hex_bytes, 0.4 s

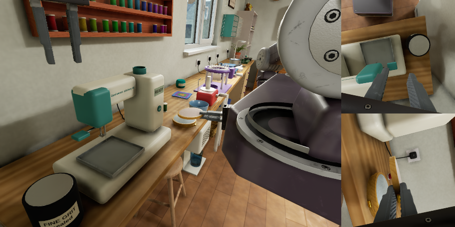R 166 359 774, -91 11 40, -10 -99 4, 10. L -217 56 380, -4 100 4, -78 -1 -62, 37. Camera 444, 2 42 91, 100 -4 0

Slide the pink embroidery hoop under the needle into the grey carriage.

C8B9537B98D8A067B3FFF7667ECA267FB703B3FFFF
